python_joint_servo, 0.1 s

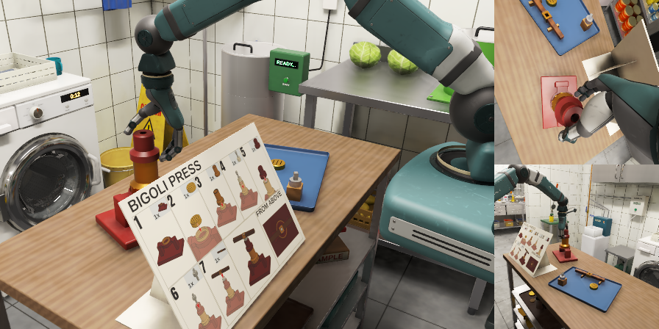R joints -20 48 71 62 164, 666 210 206, 48 35 -80, -65 -47 -60, 77, tips 12 0 124, 22 92 126, 4 92 126. Torso joints 725. Base. Camera -87 809 617, 56 -70 -44, -78 -63 3
arm.servo_j([-0.341, 0.835, 1.237, 1.077, 2.864])
arm.gripper.move(0.077)
arm.move_thumb(0.012, 0.000, 0.124)
arm.move_index(0.022, 0.092, 0.126)
arm.move_middle(0.004, 0.092, 0.126)
torso.move(0.725)
base.move(0.000, 0.000, 0.000)

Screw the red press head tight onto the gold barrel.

arm.servo_j([-0.322, 0.840, 1.229, 1.077, 2.575])
arm.gripper.move(0.078)
arm.move_thumb(0.015, 0.001, 0.124)
arm.move_index(0.021, 0.092, 0.126)
